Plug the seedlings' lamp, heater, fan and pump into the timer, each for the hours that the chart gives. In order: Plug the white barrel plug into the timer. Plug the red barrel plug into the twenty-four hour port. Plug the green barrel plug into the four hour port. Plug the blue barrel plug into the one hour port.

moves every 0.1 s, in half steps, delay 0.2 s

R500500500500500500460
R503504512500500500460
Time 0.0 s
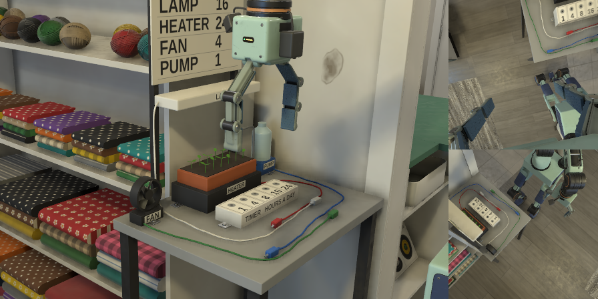C517 R515553454500600499561501579138e602475465

R512512531500500500460
R520522554502496497460
R525530575503494492460
R529536590505488489460
R533538598507482483460
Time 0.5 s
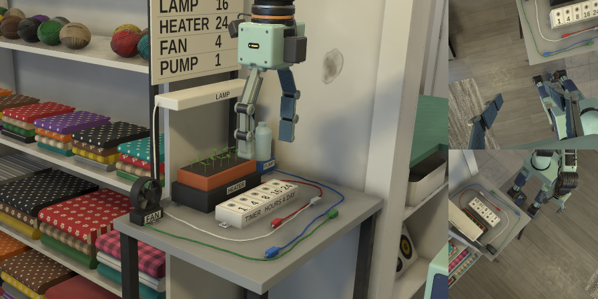C517 R518557462501600501560499580096e604474466

R534540601512478477460
R532542599513474472467
R532544599513472472500
R532542599511472474500
R532542599510472473500
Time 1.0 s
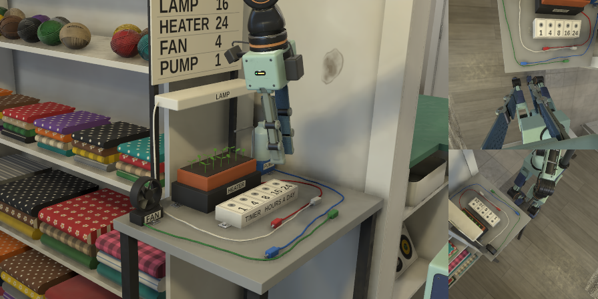C517 R527568490520597511541482590027e599476469

R532544599509472474500
R531546598506472477500
R532546599505472479500
R534546601504472478500
R532548597502472480500
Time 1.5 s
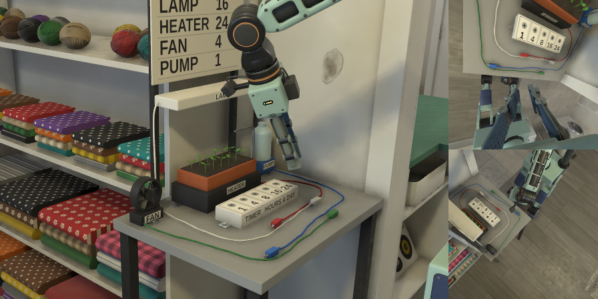C517 R536580517538589524510470595027e587480474

R531550594498468482500
R531548594497466480500
R529548590494462478500
R526550580489456477500
R522544565489452477500
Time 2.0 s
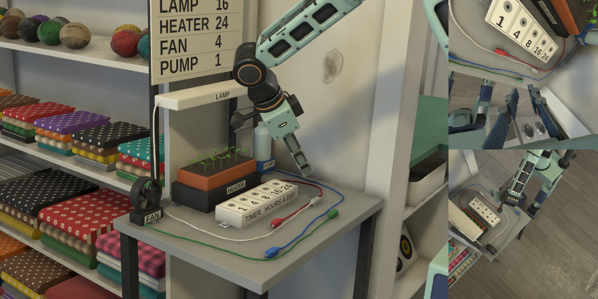C517 R546594544546581535476473593027e578485483

R517538552489452477500
R510532537489454477500
R506528526490460480500
R503524517493472485500
R503524512497482490500
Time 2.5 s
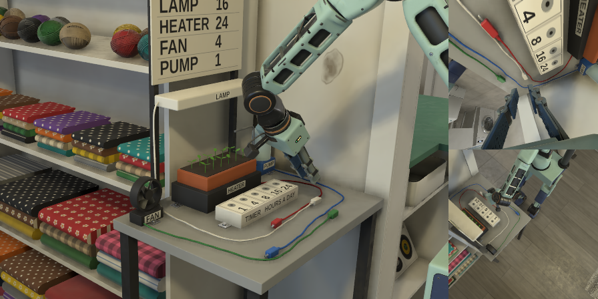C517 R551605559546576546435494576027e572491490

R503518507498490496500
hold
hold
hold
hold
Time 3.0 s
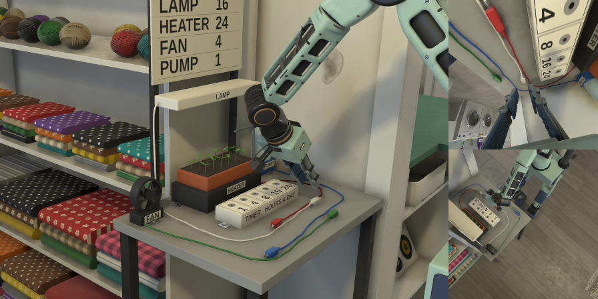C517 R552609561545574549426500568027e570493492

R505506506
R510512514
R513516519
R515518520
R515522520500502500500
R515526520
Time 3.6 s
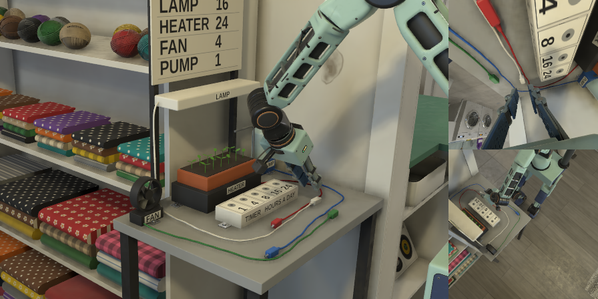C517 R554612564545574549426500568027e569494493

R513530517
R509530511497500500500
R505526506
R502522504500500500500
R502516501
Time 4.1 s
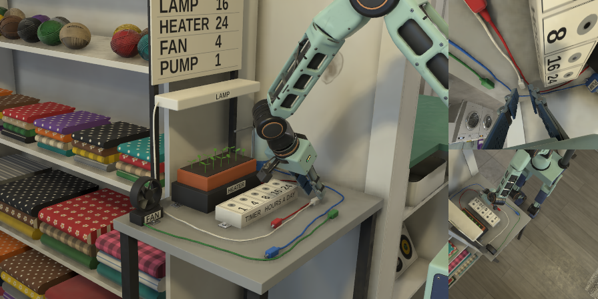C517 R557619569546575548427501569027e567498498

R500510500500500500473
R500504500
R500502500
hold
hold
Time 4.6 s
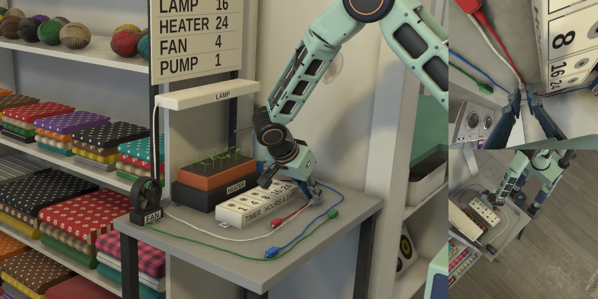C517 R557622569546575548427501569015e565500499

hold
R500498500
R498480499500502503500
R497460498501504508500
R495456497504512522500
R493462495504520535500
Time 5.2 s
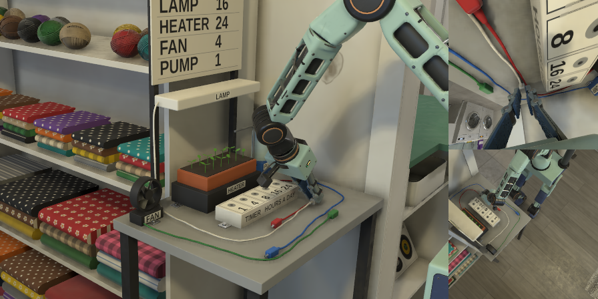C517 R557621569546575548428500569014e566499498

R496470495504524542500
R496474495503526547500
R493476495504528550500
R491478496503528547500
R488480496502528546500
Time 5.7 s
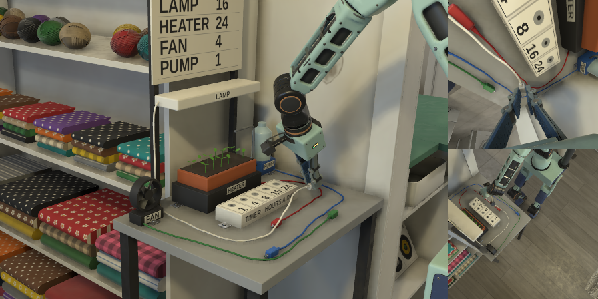C517 R556611568527585544445476580014e580487494

R485482497502528546500
R485484497502530548500
R484486496501530547500
R482488497499530546500
R480490500499530546500
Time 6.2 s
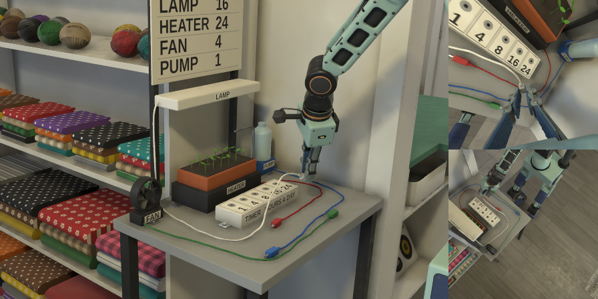C517 R552605567499590544485457589014e593480488

R480494500499530546500
R479496502496530546500
R478498504495530548500
R477502505493528547500
R477504508492526546500
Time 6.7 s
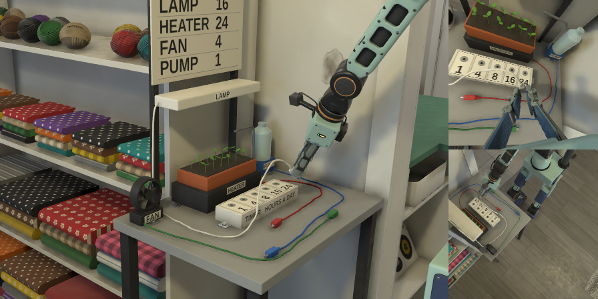C517 R547603567473584547531462587014e599478486

R480506510489524546500
R481508509489520543500
R481510509489516536500
R482512512492508521500
R482512514496504512500
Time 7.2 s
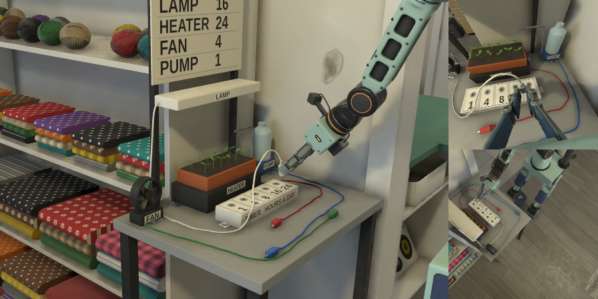C517 R541604569451571550563490577014e602479495

R489508509
hold
R501500498500500500500
hold
R500500500
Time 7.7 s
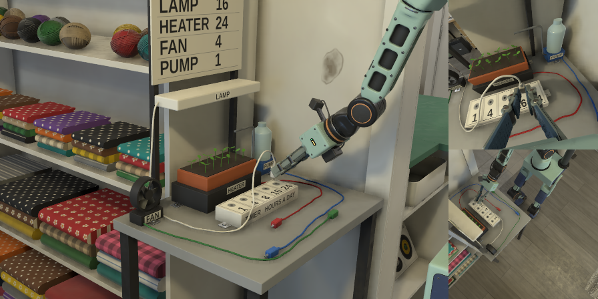C517 R538606572445567550567500574014e600482501

R491500499
R484502496
R479506492
R481506492
R485506494502502501500
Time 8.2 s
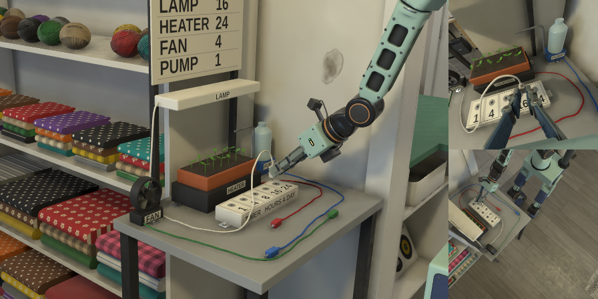C517 R536606571445567550567500574014e599482501

R491508496
R495510497
R498510499
R500510500
R502510501
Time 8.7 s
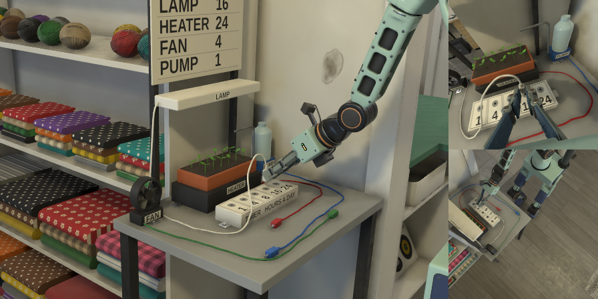C517 R532608570445566551568500574014e595484501

R500510500
R500514500
R500516500
R503520500
R501526498
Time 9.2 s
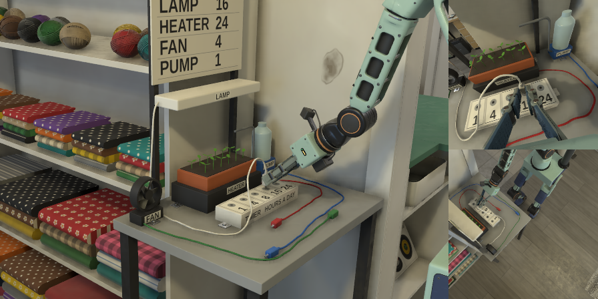C517 R532611570445566551568500574014e593485504

R501530498
hold
hold
R500508500497500498500
R500498500
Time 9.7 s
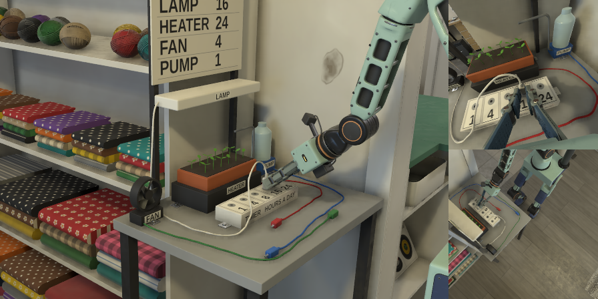C517 R533614570444564552568500574014e591487506

R500496500498500499500
hold
hold
R500498500500500500510
R501498498
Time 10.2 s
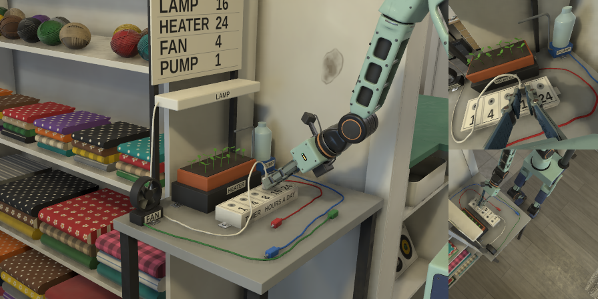C517 R533614570444565551568500574014e592487505

R512490487
R521476474498502499500
R524470463488512499500
R521472461477524498500
R514478466468534497500
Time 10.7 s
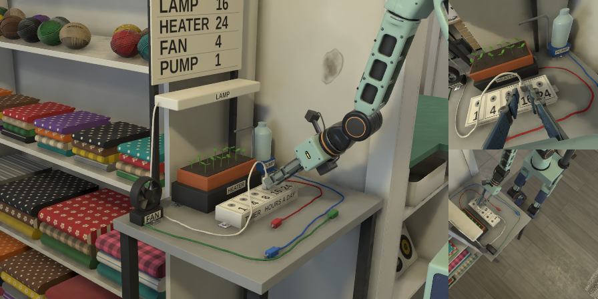C517 R535611567444566551568500573024e595484502

R507484473464538496500
R502490477460538498500
R502492477458538497503
R505492476455536497500
R501494474455534497500
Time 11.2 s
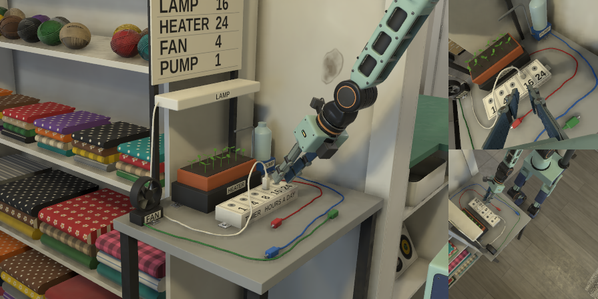C517 R538605558460581544587517547024e601478489

R504498478455534497500
R500502476454532499500
R501504478454530499500
R500508480453528501500
R500512483451528499500
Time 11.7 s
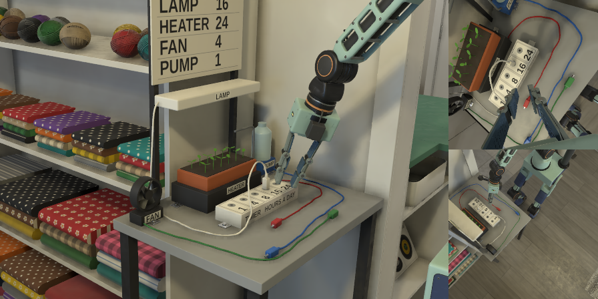C517 R539604551472595516596527506027e602478491

R502514484451528499500
R499516487453528501500
R500518490452530502500
R502520494452530502500
R502522494453528503500
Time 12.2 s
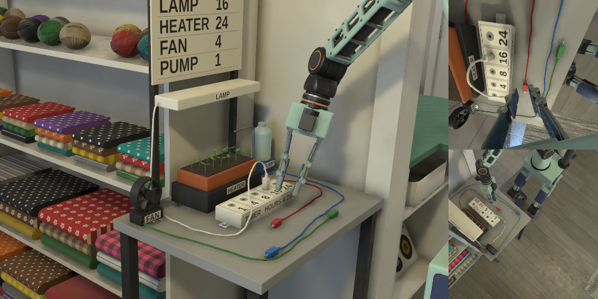C517 R539607546472594480592521468027e597485505

R501522496459526505500
R501522498466522503500
R503522500476516503500
R500520500486510502500
R500512497
